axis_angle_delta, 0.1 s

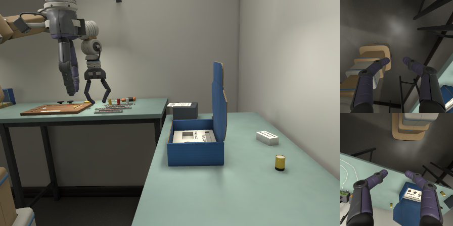R 367 -176 264, 0 0 -100, 0 100 0, 40, tips 0 -28 146, 0 28 146. L 374 399 131, 0 0 -100, 100 0 0, 30, tips 0 23 146, 0 -23 147. Base. Camera 452 -712 320, 22 95 -24, 97 -23 -5

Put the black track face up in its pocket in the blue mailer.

right position: 0.2 0.1 -0.1; gripper: 4.0; thumb: 0.0 0.0 0.0; index: 0.0 0.0 0.0
left position: 0.2 0.1 -0.1; rotation: -0.36 0.93 -0.03 0.1; gripper: 2.9; thumb: 0.0 0.1 0.0; index: 0.0 0.0 -0.1
base: 1.5 0.5 -1.5
